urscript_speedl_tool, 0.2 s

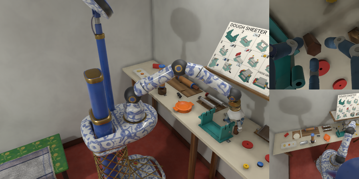R 559 882 986, 27 96 8, 81 -17 -56, 41, tips 0 -29 146, 25 15 147, -25 15 147. Base. Camera 945, -4 51 86, 100 7 0

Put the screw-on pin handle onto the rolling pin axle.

speedl(in_tool([-0.007, -0.007, 0.047, 0.15, -0.13, 0.01]), a=5)
rq_move(180)
set_thumb([0.000, 0.000, 0.000])
set_index([0.000, 0.000, 0.000])
set_middle([0.000, 0.000, 0.000])
set_base([0.000, 0.000, 0.00])
